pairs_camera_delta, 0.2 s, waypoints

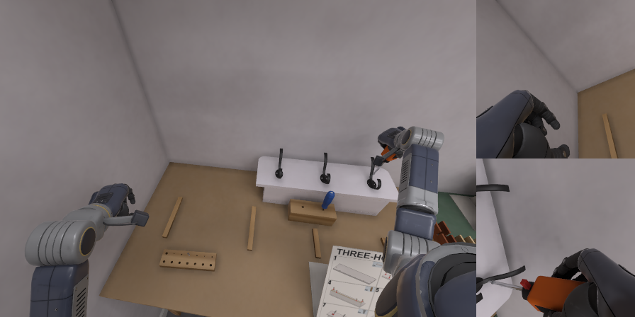R 570 -28 750, 61 43 66, -23 -70 67, 36, tips 10 19 124, 21 70 125, 5 71 125, -13 66 122, -27 67 109. L -293 135 556, -5 50 87, 20 86 -48, 13, tips 15 -27 124, 15 -67 126, 6 -43 74, -10 -41 66, -22 -39 60. Base. Camera 1707, 0 -70 -71

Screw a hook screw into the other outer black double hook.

R: position x=+0 y=+15 z=+13 rotation rx=-1.0 ry=-1.0 rz=-1.0 grip=-15 thumb thumb_x=+6 thumb_y=+39 thumb_z=-14 index index_x=-1 index_y=-23 index_z=-8 middle middle_x=+0 middle_y=-11 middle_z=-4 ring ring_x=+1 ring_y=-3 ring_z=-1 little little_x=+0 little_y=+0 little_z=+0 | L: position x=+0 y=+0 z=+0 grip=+1 thumb thumb_x=+0 thumb_y=+0 thumb_z=+0 index index_x=+0 index_y=+0 index_z=+0 middle middle_x=+0 middle_y=+0 middle_z=+0 ring ring_x=+0 ring_y=+0 ring_z=+0 little little_x=+0 little_y=+0 little_z=+0 | base forward=+0 left=+0 turn_left=+0.0
